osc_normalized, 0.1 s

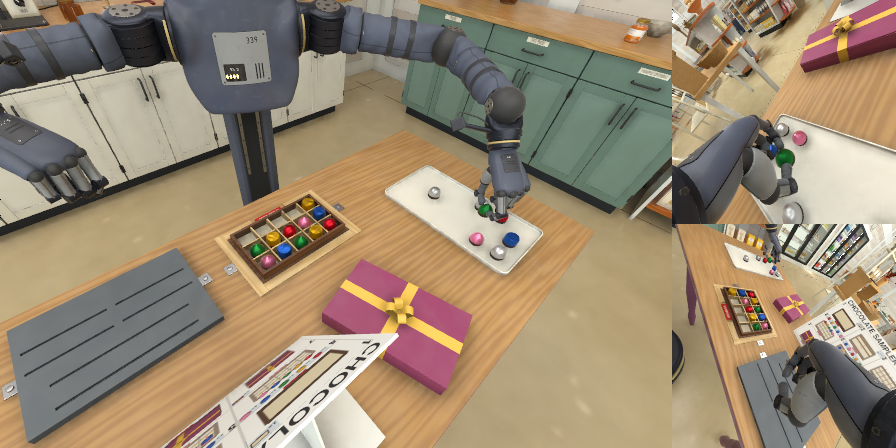R 501 -299 179, 0 0 -100, 50 87 0, 0, tips 17 35 107, 18 58 108, 7 43 74, -10 40 66, -21 39 60. L 602 433 43, 0 0 -100, -98 19 0, 13, tips 17 -27 106, 18 -66 108, 6 -44 67, -10 -41 59, -21 -41 54. Base. Camera 966 -67 515, -64 26 -72, 33 94 4

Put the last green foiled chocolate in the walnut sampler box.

[0.000, 0.000, 0.000, 0.000, 0.000, 0.000, 0.98, 0.000, 0.000, 0.000, 0.000, 0.000, 0.000, 0.000, 0.000, 0.000, 0.000, 0.000, 0.000, 0.000, 0.000, 0.000, -0.048, -0.125, 0.038, -0.001, -0.002, -0.017, 0.80, 0.000, 0.000, 0.000, 0.000, 0.000, 0.000, 0.000, 0.000, 0.000, 0.000, 0.000, 0.000, 0.000, 0.000, 0.000, 0.000, 0.000, 0.000]
